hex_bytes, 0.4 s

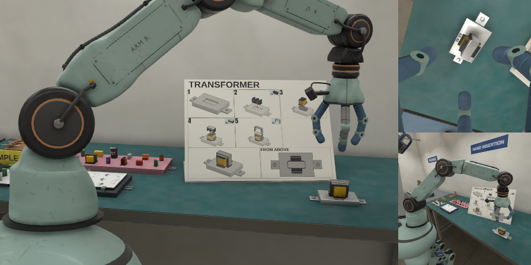R 333 253 994, 0 100 0, 17 0 99, 70, tips 0 -43 147, 38 22 147, -37 22 147. Base. Camera 412, 0 23 97, 100 -1 0

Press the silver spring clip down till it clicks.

7B7810ACA8008008009548008447FE7A57CE7FC84F7D4801800800800
